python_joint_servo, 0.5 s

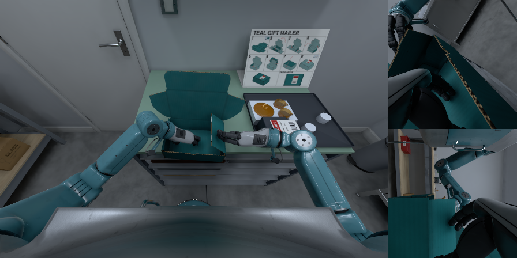R joints -1 29 -3 117 101 -63 -113, 390 -126 115, 61 58 -53, -37 81 46, 60, tips 15 9 124, 21 83 125, 4 85 126. L joints 26 21 -41 111 46 -76 -47, 400 38 19, 26 1 -97, 1 100 1, 66, tips 15 -6 124, 21 -87 125, 4 -87 126. Torso joints 337. Base. Head 0 56. Camera 127 1 541, 56 0 -83, 0 -100 0
right.servo_j([-0.020, 0.508, -0.046, 2.047, 1.768, -1.099, -1.980])
right.gripper.move(0.060)
right.move_thumb(0.015, 0.009, 0.124)
right.move_index(0.021, 0.083, 0.125)
right.move_middle(0.004, 0.085, 0.126)
left.servo_j([0.461, 0.363, -0.708, 1.944, 0.800, -1.318, -0.813])
left.gripper.move(0.066)
left.move_thumb(0.015, -0.006, 0.124)
left.move_index(0.021, -0.087, 0.125)
left.move_middle(0.004, -0.087, 0.126)
torso.move(0.337)
base.move(0.000, 0.000, 0.000)
head.move(0.001, 0.980)

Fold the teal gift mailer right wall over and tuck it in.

right.servo_j([-0.019, 0.461, -0.211, 2.152, 1.202, -0.921, -1.625])
right.gripper.move(0.039)
right.move_thumb(0.016, 0.024, 0.123)
right.move_index(0.021, 0.075, 0.125)
right.move_middle(0.005, 0.079, 0.125)
left.servo_j([0.466, 0.348, -0.737, 1.910, 0.758, -1.328, -0.807])
left.gripper.move(0.074)
left.move_index(0.024, -0.103, 0.124)
torso.move(0.336)
head.move(0.004, 0.978)
